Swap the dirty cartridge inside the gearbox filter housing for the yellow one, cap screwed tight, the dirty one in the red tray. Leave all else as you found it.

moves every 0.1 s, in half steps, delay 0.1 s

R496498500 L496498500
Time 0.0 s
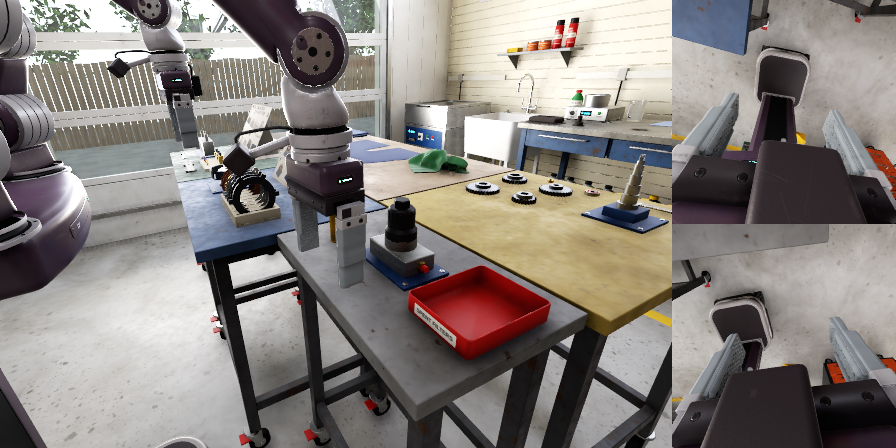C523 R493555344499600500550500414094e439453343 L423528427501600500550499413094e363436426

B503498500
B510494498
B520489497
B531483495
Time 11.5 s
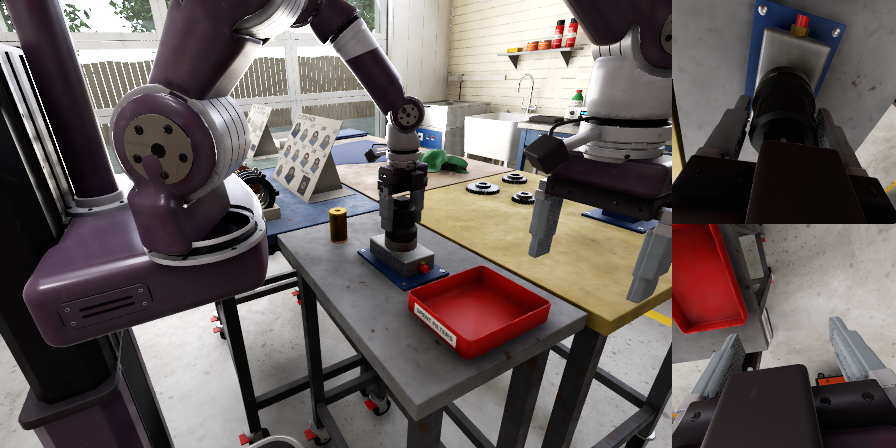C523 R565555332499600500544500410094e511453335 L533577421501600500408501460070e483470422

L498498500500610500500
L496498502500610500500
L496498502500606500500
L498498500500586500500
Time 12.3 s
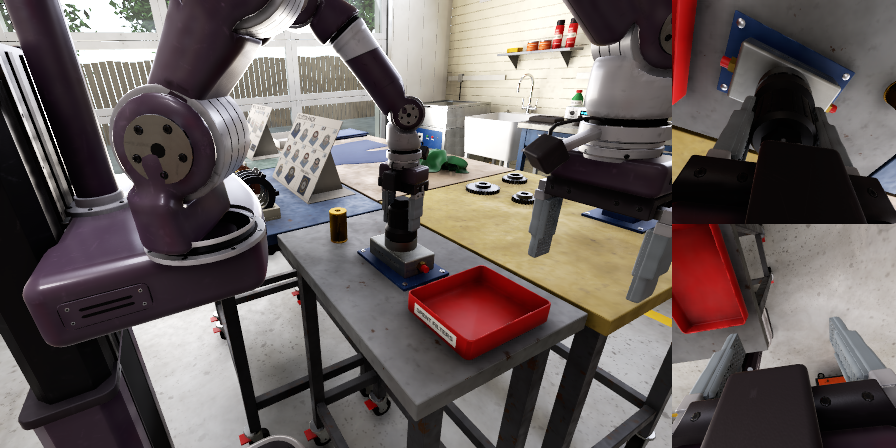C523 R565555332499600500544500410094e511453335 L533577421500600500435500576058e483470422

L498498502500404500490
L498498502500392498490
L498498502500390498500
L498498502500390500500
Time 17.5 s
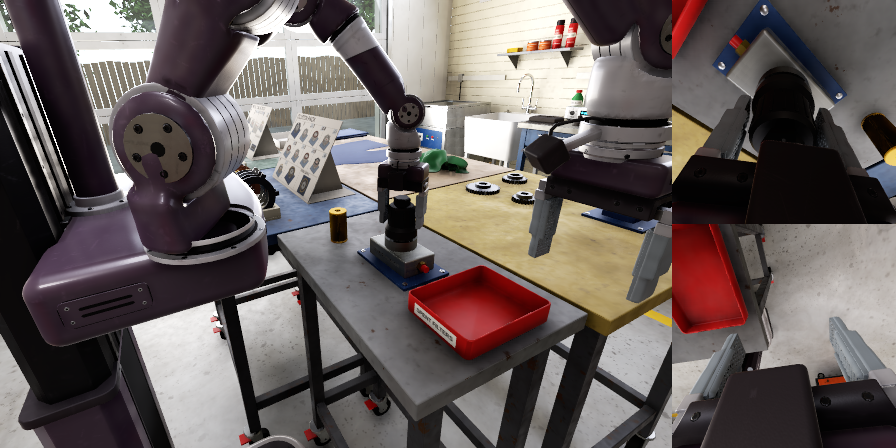C523 R565555332499600500544500410094e510453335 L533576421500600500419500558070e483470422

L496498500500518500460
L496498500500476500460
L496498500500434500490
L496498500500404500490
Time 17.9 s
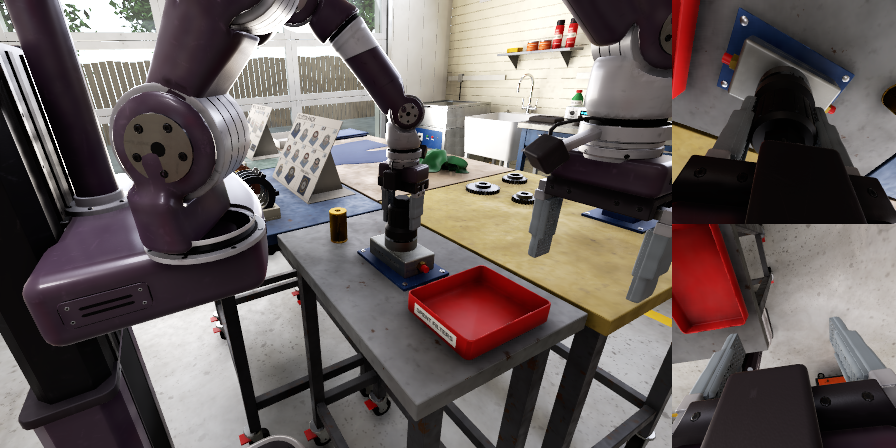C523 R565555332499600500544500410094e510453335 L533576421501600500430501571059e483470422

L496498500500392500490
L496498500500390500500
L496498500500390500500
L496498500500390500500
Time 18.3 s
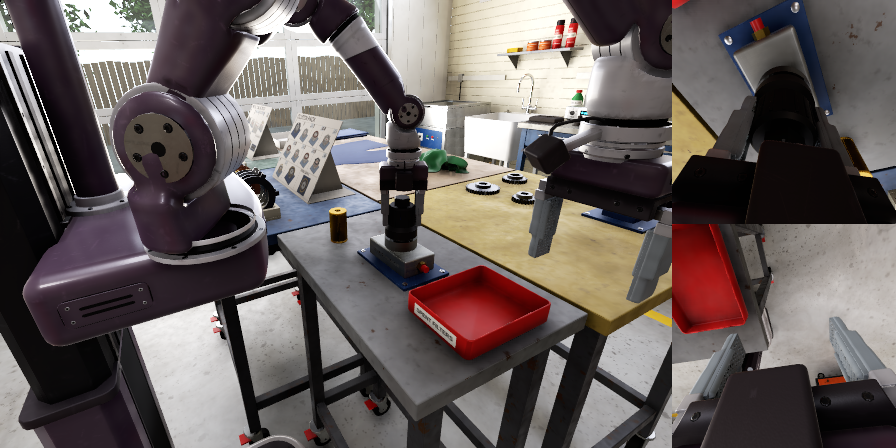C523 R565555332499600500544500410094e510453335 L533576421501600500400501503059e483470422

L496498500500390500500
L496498500500390500500
L496498500500392500500
L496498500500390500500
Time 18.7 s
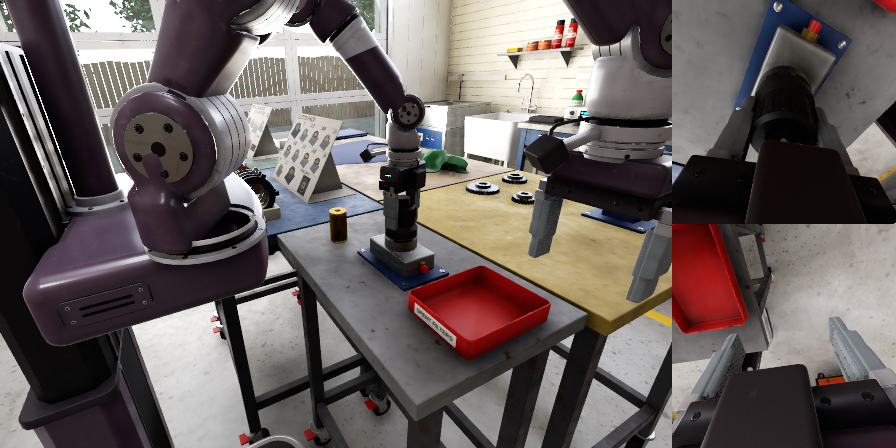C523 R565555332499600500544500410094e510453335 L533576421501600500431500428059e483470422

L496498500500388500500
L496498500500390500500
L496498500500392500500
L496498500500390500500
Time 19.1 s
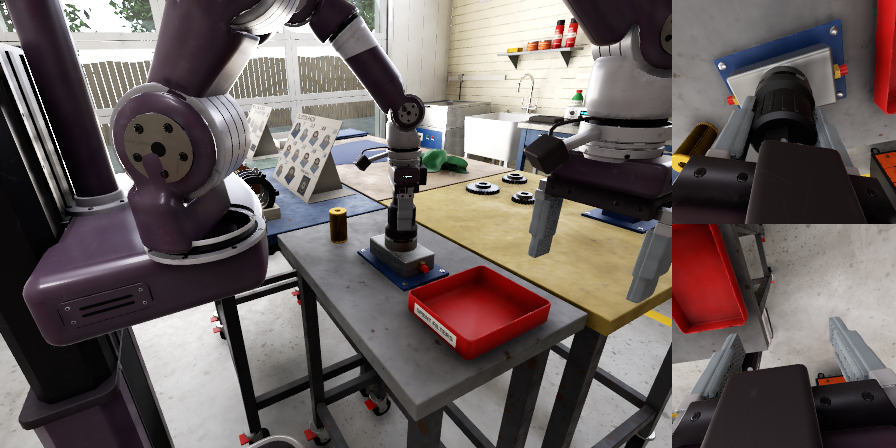C523 R565555332499600500544500410094e510453335 L533576421501600500507499400059e483470422

L496498500500388500500
L496498500500390500500
L496498500500390500500
L496498500500390500500
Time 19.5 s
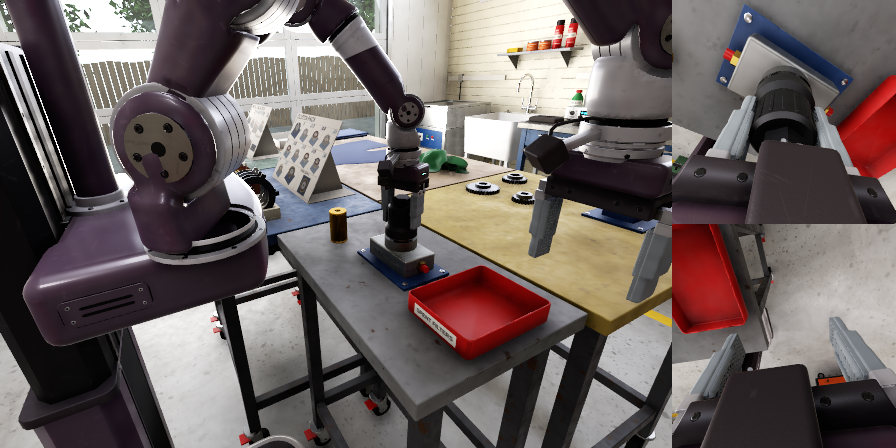C523 R565555332499600500544500410094e510453335 L533576421501600499579499438059e483470422

L496498500500390500500
L496498500500390500500
L496498500500392500500
L496498500500394500500
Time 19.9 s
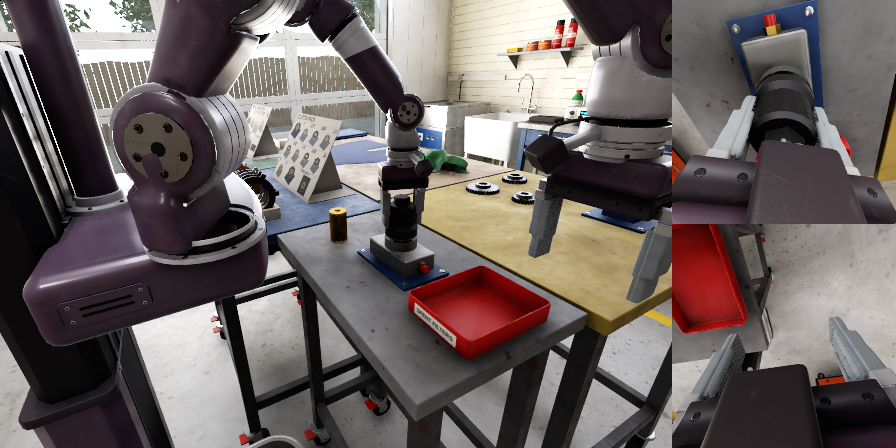C523 R565555332499600500544500410094e510453335 L533576421501600500597499526059e483470422

L496498500500412500500
L496498500500438500500
L496498500500466500500
hold
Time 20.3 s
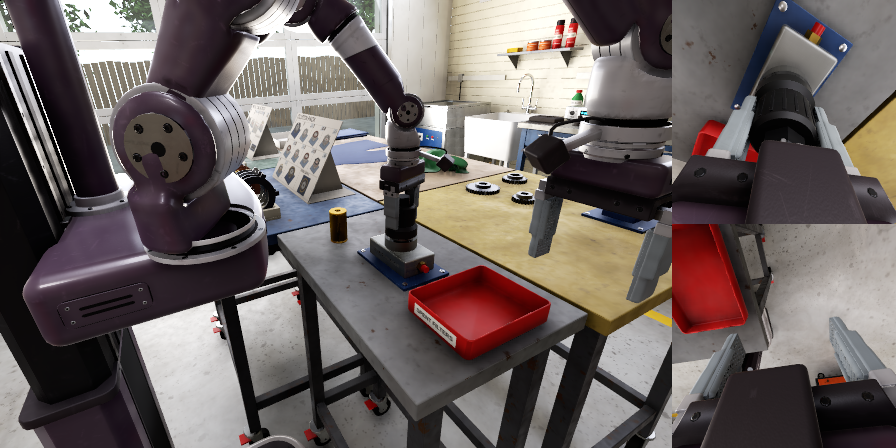C523 R565555332499600500544500410094e510453335 L533576421501600500569500573059e482470422

hold
L496498500500516500511
L496498500500536500500
L498498500500564500500
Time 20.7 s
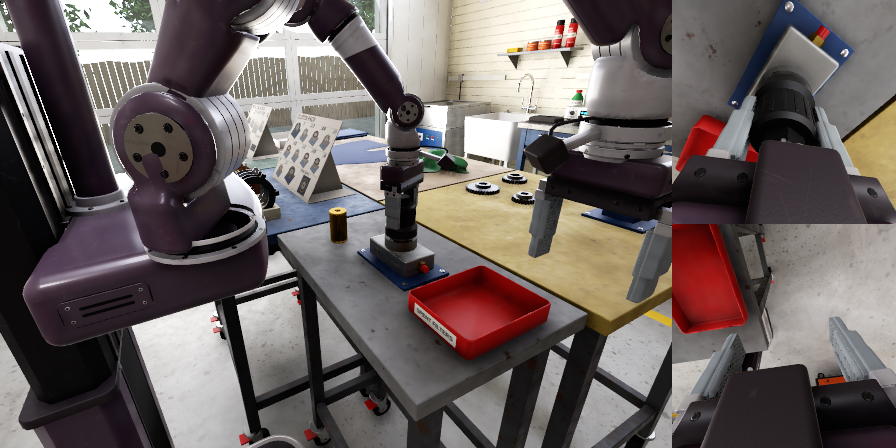C523 R565555332499600500544500410094e510453335 L533576421501600500568500573066e482470422

L498498502500588500500
L498498502500600500500
L498498502500602500500
Re502504500 L498498500500602500500e508496499
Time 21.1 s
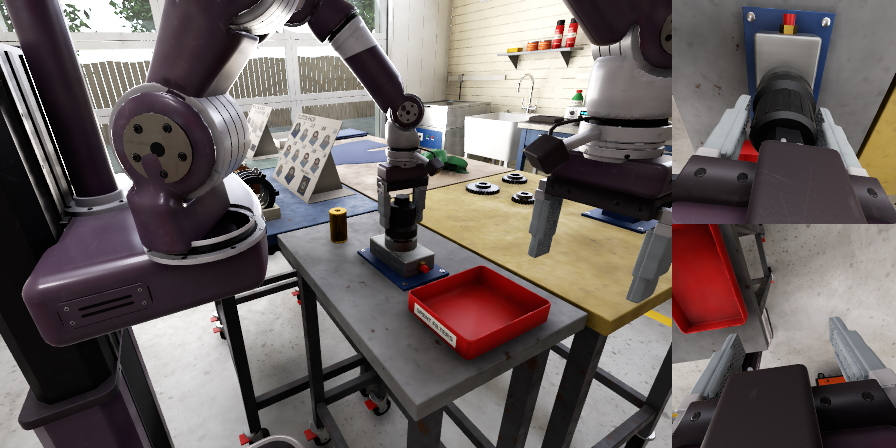C523 R565555332499600500544500410094e510453335 L533576421501600500599499512070e483470422

L498498500500600500500
L498498500500600500500
L496498502500602500500
L496498502500602500500
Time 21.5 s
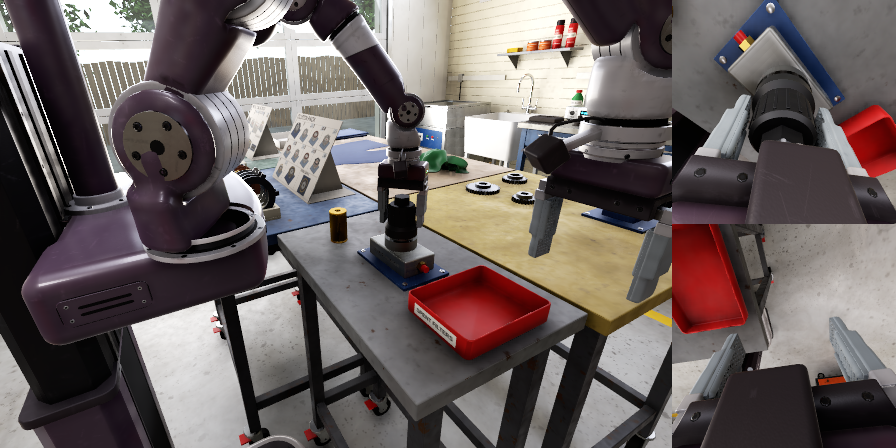C523 R565555332499600500544500410094e510453335 L533576421501600500585499448070e483469422

L498498500500600500500
L498498500500600500500
L498498500500600500500
L498498502500600500500
